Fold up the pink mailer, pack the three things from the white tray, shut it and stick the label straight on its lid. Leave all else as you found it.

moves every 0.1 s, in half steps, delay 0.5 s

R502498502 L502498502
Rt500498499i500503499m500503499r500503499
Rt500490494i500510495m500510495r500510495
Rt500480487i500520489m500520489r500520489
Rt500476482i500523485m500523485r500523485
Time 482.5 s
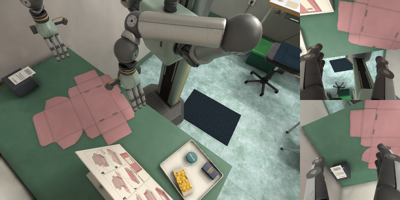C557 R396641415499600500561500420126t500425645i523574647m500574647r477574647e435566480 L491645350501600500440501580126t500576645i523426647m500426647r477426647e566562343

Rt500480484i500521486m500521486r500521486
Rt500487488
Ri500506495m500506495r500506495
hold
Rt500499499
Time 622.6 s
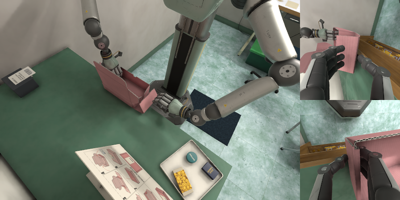C557 R461694416519597486577477441005t500488645i523510647m500510647r477511647e429593490 L527689369424533557526594481030t500527645i523478647m500479646r477478646e628602349

hold
hold
hold
hold
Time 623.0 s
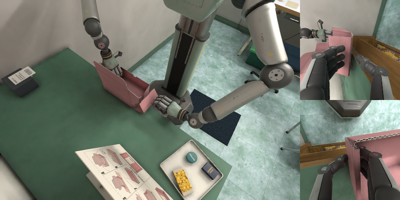C557 R461694416519597486577477441005t500488645i523510647m500510647r477511647e429593490 L526693370424529558524596483027t500524644i523479646m500479646r477479647e626606350

R500500502
Rt500509496i500495498m500493497r500496498 L500498502
R500500504
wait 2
L496500504
L492500508
L486500512500498502500
L482498518
L480490520
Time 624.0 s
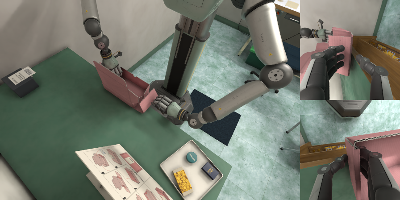C557 R461694417519597486577477441005t500488645i523510647m500510647r477511646e429593490 L526693370424529558524596483028t500524645i523478647m500478646r477478647e626606350

L480482516
L482472514496498494500
L482466514492498488500
L478464519486500480500
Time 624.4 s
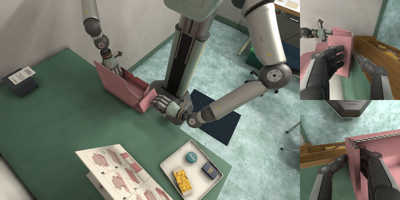C557 R461694417519597486577477441005t500488645i523510647m500510647r477511646e429593490 L524693371423528557523596483028t500524645i523478647m500478646r477478647e625607351

L473466523481500472500
L469470525479500472500
L467474527479500472500e461460477
L469480529479502470500e451468479
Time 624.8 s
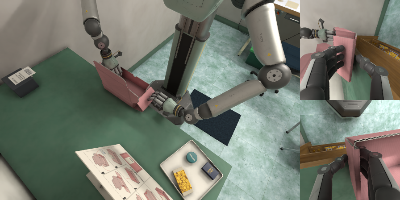C557 R461694417519597486577477441005t500487645i523510647m500510647r477511646e429593490 L519689375423532556526595481028t500524645i523478647m500478646r477478647e626603349

L471484525479502472500e444472481
L476488519483500478500e452482487
L484492512490500486500e464490493
L494498508496500494500
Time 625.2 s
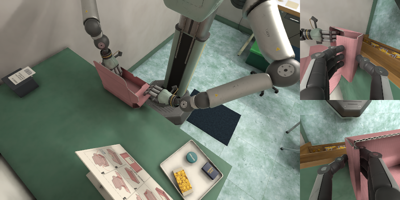C557 R461694417519597486577477441005t500487645i523510647m500510647r477511646e429593490 L514684378430550551541587471028t500524645i523478647m500478646r477478647e624596346

L498498504t500499500
L500498502500500500500
L500498502
hold
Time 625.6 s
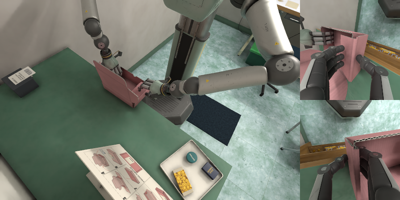C557 R461694417519597486577477441005t500487645i523510646m500510647r477511646e429592490 L508680383443571542557571458028t500524645i523478647m500478646r477478647e613590341

Ri500497499m500492497 L498500504496500494500
L496504506490500486500t500498500
L490508510481500474500
L488514512475500467500
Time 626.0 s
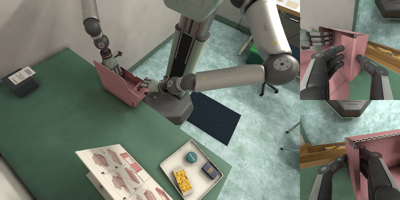C557 R461694417519597486577477441005t500487645i523510646m500510647r477511646e429592490 L508680383444572541558569458029t500524645i523478647m500478646r477478647e613590341

L488518510473500465500
L492522508473500465500e388480509
L494524508473500467500e382482519
L494526508475500467500e381486529
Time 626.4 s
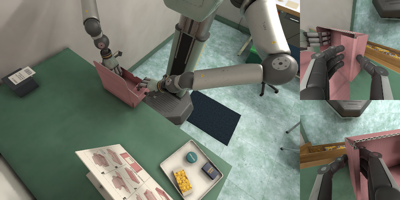C557 R461694417519597486577477441005t500487645i523510646m500510647r477511646e429592490 L508681384448576538561565455028t500524645i523478647m500478646r477478647e610589341

L494524506477498467500e385494539
L496522506477498469500
L498518506481500476500t500500499
L498512504488500486500t500499500
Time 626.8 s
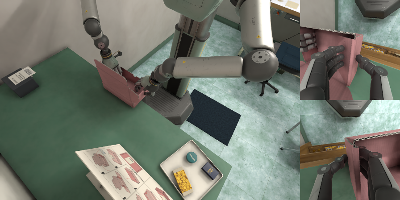C557 R461694417519597486577477441005t500487645i523510647m500510647r477511646e429592490 L506685385469592523574539445027t500523645i523478647m500478646r477478646e590585341

Lt500499500
hold
hold
L504500498500498498500t500499500i500502500m500501500
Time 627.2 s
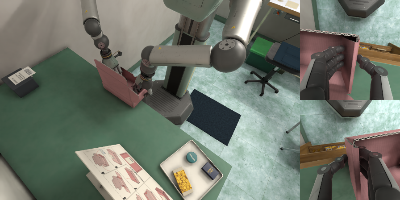C557 R461694417519597486577477441005t500487645i523510647m500510647r477511646e429593491 L505690385492600506580510441028t500524645i523478647m500478646r477478646e566583347

L506498498498498496500i500505500m500504500
L506498498
L508500496500500502500i500505500m500505500
L512500494508500510500t500489497i500504499m500503499r500505499
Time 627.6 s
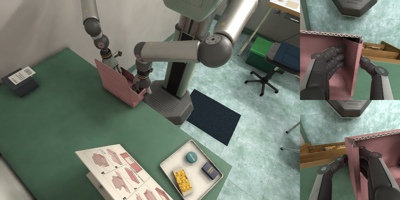C557 R461694417519597486577477441005t500487645i523510647m500510647r477511646e429593491 L505691386498600501581502441029t500525645i523478647m500478646r477478646e560583351

L512500494516500520500t500480492i500509496m500508497r500510497
L512498494519500526500t500473487i500513494m500512495r500514495
L508498496519500526500t500478490i500513495m500512495
L502496500512500518500t500483493i500512496m500512496r500511497
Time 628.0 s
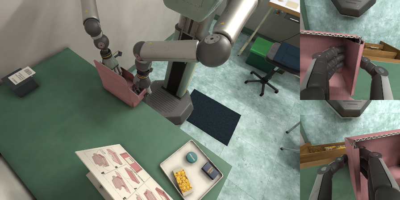C557 R461694417519597486577476441005t500487645i523510647m500510647r477511646e429593491 L505691385500600500581500442028t500525645i523480647m500480647r477478647e559582351

L498498502t500487495
Li500510497m500510497r500510497
Lt500486494i500511496m500510496
Rt500507497i500498499m500494497r500498499 Lt500485494m500510496r500510496
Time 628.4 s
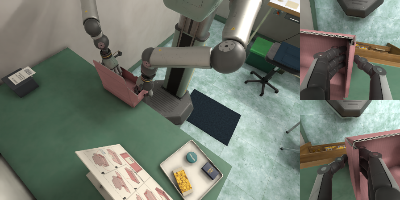C557 R461694417519597486577477441005t500487645i523510647m500510647r477511646e429592491 L507691384488599509580515442010t500513641i523486645m500485645r477485645e572584345

Rt500502499i500499500m500498499r500499500 Lm500510496
Rt500499500i500501500m500501500r500501500
hold
Ri500502500m500501500r500502500
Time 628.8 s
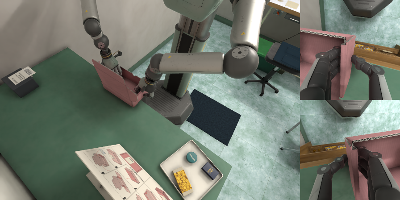C557 R461694417519597486577477441005t500487645i523509646m500509646r477511646e429592491 L507691384481597514579524443004t500510640i523489644m500489644r477488644e579585343

Rt500499500m500501500
Rt500498500i500504500m500503500r500503500
Rt500494499i500508500m500508500r500507500
Rt500489499i500511500m500511500r500511500
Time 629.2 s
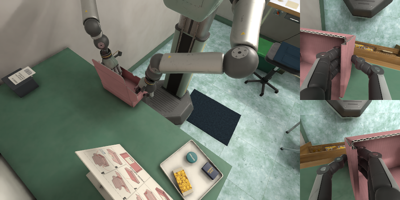C557 R461694417519597486577477441007t500485645i523510647m500510646r477511646e429592491 L507691384481597514579524443003t500510641i523489645m500489645r477488645e579585343

Rt500485499i500512500m500513500r500513501
Rt500485499i500513500m500513500r500513500 Lm500511495r500512495
Rt500488500i500513500m500513500r500513500
Rt500490500i500513500m500512500r500513500
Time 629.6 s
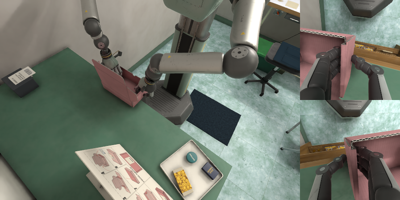C557 R461694417519597486577477441013t500483645i523513646m500513646r477514646e429592491 L507691384481597514579524443003t500510641i523489645m500489645r477488645e579585343

Rt500490500i500512500m500512500r500513500
Rt500489500i500512500m500512500r500512500
Rt500488500i500512500m500513500r500512500
Rt500487500i500512500m500513500r500512500 Lt500487494m500512495
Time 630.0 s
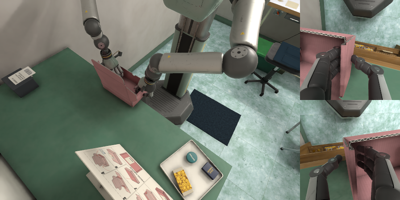C557 R461694417519597486577476441039t500469644i523526647m500526646r477527646e429593490 L507691384481597514579524443003t500510641i523489645m500488645r477488645e579585343

Rt500487500i500512500m500512500r500513500
Rt500487500i500512500m500512500r500512500
Rt500487500i500512500m500512500r500512500
Rt500488500i500512500m500512500r500512500
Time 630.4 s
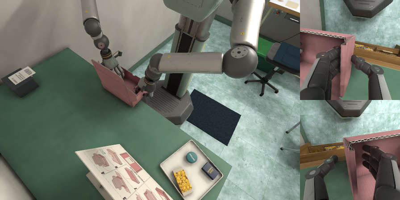C557 R461694417519597486577476441067t500457645i523542647m500541647r477543646e429593491 L507691384481597514579524443003t500510641i523489645m500488645r477488645e579585343

R502498500t500487500i500512500m500512500r500511500
Rt500491500
Rt500494500r500503500
hold
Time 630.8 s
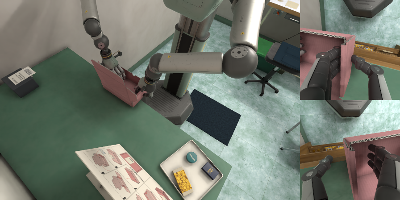C557 R461694417519597486577476441092t500445645i523554647m500554647r477556647e429593491 L507691384481597514579524443003t500510641i523489645m500489645r477488645e579585343

hold
hold
Lt500487495r500513494
hold
